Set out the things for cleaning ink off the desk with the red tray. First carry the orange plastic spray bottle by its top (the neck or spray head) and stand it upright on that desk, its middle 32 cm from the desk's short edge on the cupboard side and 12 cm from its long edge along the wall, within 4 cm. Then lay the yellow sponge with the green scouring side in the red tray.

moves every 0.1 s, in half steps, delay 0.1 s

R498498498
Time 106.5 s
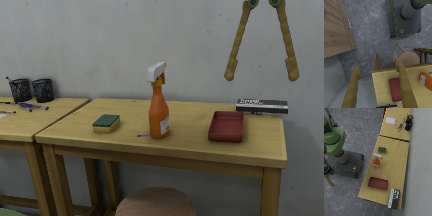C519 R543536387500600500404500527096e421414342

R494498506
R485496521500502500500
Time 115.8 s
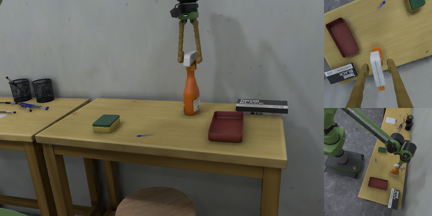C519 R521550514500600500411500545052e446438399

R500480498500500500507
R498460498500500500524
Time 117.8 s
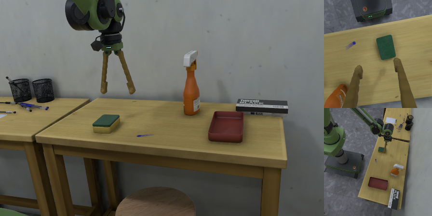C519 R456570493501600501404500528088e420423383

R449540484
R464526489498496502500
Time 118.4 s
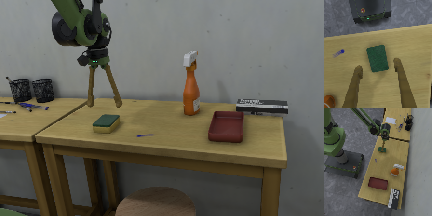C519 R446579490500600500403500524088e418424387

R498514498
R496530496500498500496
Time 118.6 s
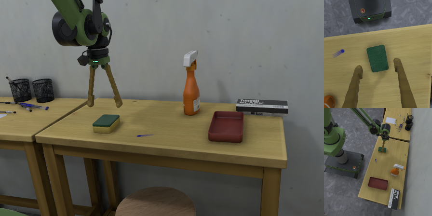C519 R446579490500600500403500524088e418424387

R496544496
R498546496500500500494
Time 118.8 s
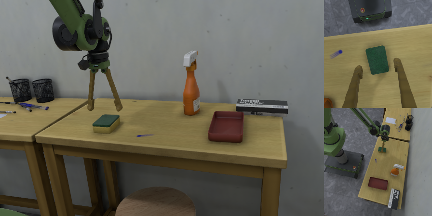C519 R445583489500600500403500523088e418425389

R498540496
R500528498
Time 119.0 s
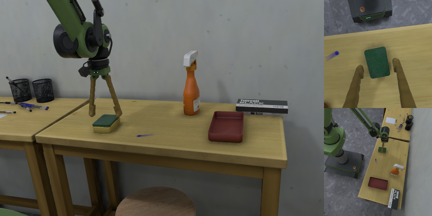C519 R445588489500600500403500524082e419427392

R500512498
hold
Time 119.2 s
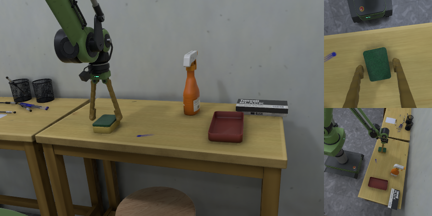C519 R445591489500600500403500524082e420428395

hold
R498498498502500500466
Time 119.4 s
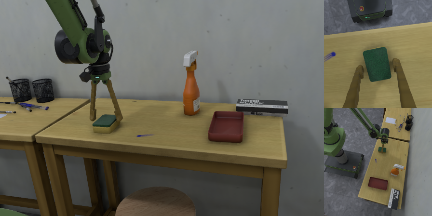C519 R445591489500600500403500524082e420429395

hold
R500496498
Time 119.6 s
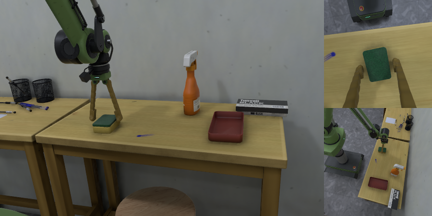C519 R445591489500600500403500524082e420429395

hold
hold
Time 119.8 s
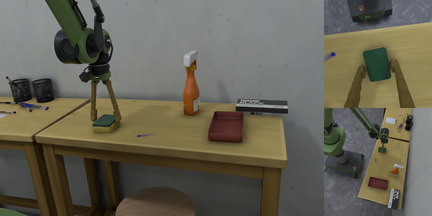C519 R445591489500600500403499524068e420428395

hold
hold
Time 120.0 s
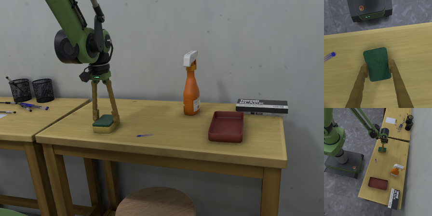C519 R445591489500600500403499524052e420428395

hold
hold
hold
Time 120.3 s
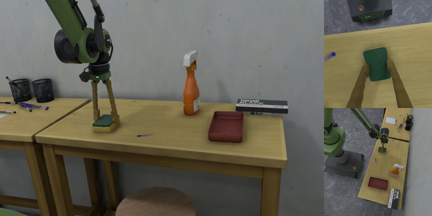C519 R445591489500600500403500524049e420428395

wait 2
R500500500
hold
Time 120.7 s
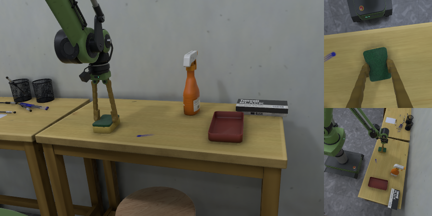C519 R445591489500600500403500524049e420428395

hold
R498500498
hold
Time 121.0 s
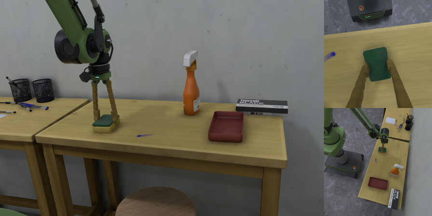C519 R445591489500600500403500524049e420429395

R500496500
R500482498
R500466498
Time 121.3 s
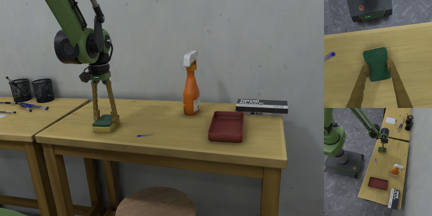C519 R445591489500600500403500524049e420428395

R506448496
R512438494
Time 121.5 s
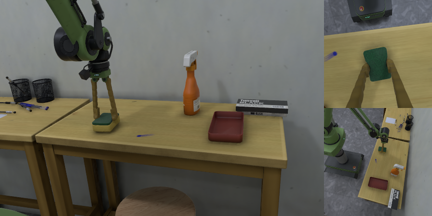C519 R445588489500600500403500524049e419427393

R516444495
R516460495
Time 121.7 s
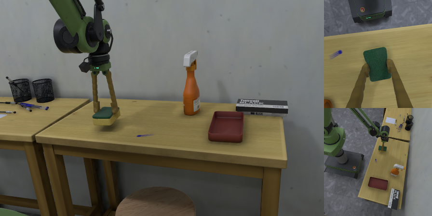C519 R447582489499600500403499524049e419425388

R510480496
hold
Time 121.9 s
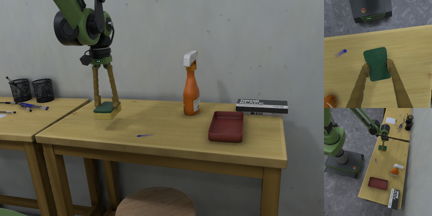C519 R448578489499600500403499524049e418423385

R500498498500500498500
hold
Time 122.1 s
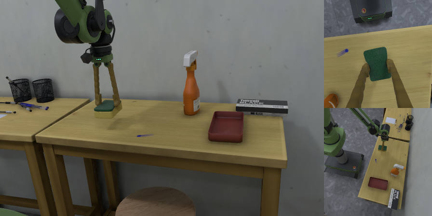C519 R449577488499600500403499524049e418423384

hold
R516498497
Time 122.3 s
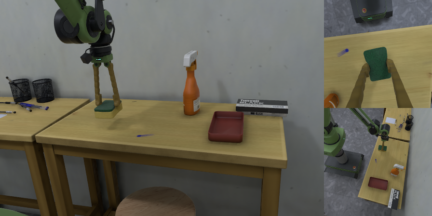C519 R449577488500600500403500524049e418423385

R536498491
R561498486
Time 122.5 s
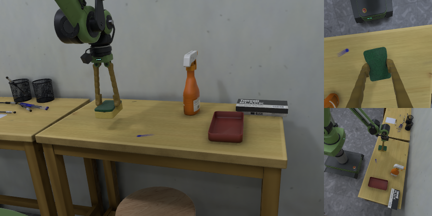C519 R450577488500600500403500524049e418423385

R577498481
R593498478500502500500
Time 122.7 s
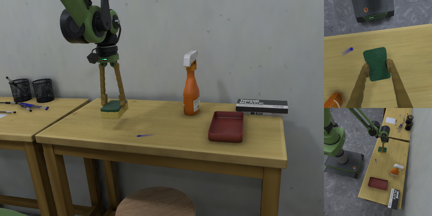C519 R456577487500600500403500524049e421423384

R601498478
R603496478
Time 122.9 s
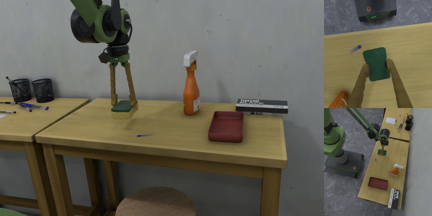C519 R468577485499600500403499525049e426424384

R603496476
R603498476498502498500
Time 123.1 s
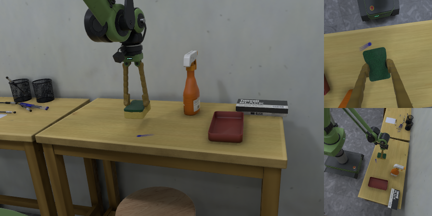C519 R476577483499600500403499525049e428425384

R605498476
R603498476
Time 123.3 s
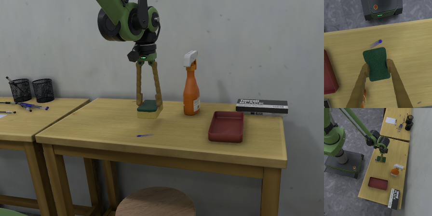C519 R487577481499600500403499525049e432426385

R603496476
R603498478500502498500
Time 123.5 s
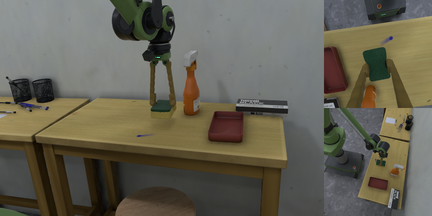C519 R498577479499600500403499526049e437427385

R603498478
R603498476
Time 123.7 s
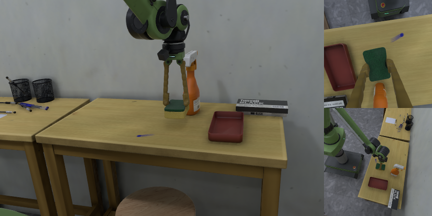C519 R509577477499600500403499526049e442429385

R603498476
R603500476500502498500
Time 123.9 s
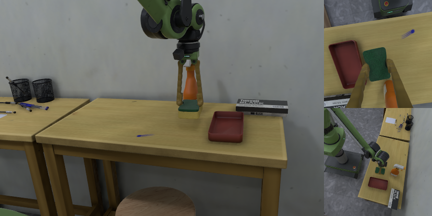C519 R519577475499600500404499526049e447431386

R601502478
R585520479
